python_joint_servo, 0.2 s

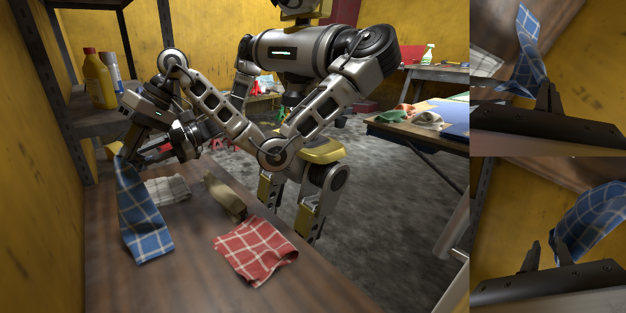R joints 15 9 -47 110 -45 -65 22, 513 -57 1003, 97 -7 -21, -7 82 -57, 30. L joints 41 -12 -27 94 -9 -103 -38, 555 24 1059, 61 1 -79, 71 43 55, 3. Torso joints 483. Base. Camera 579 518 1269, -45 -76 -46, -85 52 -2
right.servo_j([0.259, 0.159, -0.819, 1.918, -0.791, -1.143, 0.385])
right.gripper.move(0.030)
left.servo_j([0.724, -0.210, -0.474, 1.648, -0.165, -1.804, -0.668])
left.gripper.move(0.003)
torso.move(0.483)
base.move(0.000, 0.000, 0.000)

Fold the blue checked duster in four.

right.servo_j([0.300, 0.167, -0.857, 1.899, -0.788, -1.172, 0.322])
left.servo_j([0.724, -0.210, -0.474, 1.648, -0.165, -1.804, -0.667])
left.gripper.move(0.001)
